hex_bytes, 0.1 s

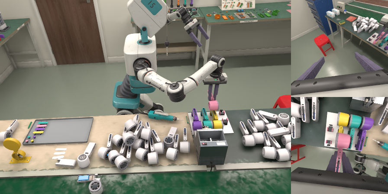R 354 885 1100, 0 100 -1, -100 0 0, 19. L 376 710 1543, 59 71 -38, -54 0 -84, 128. Base. Camera 1752, -4 61 79, 100 6 0

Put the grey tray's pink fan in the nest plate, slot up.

800800800800800800E848008008008008008000008C3800800
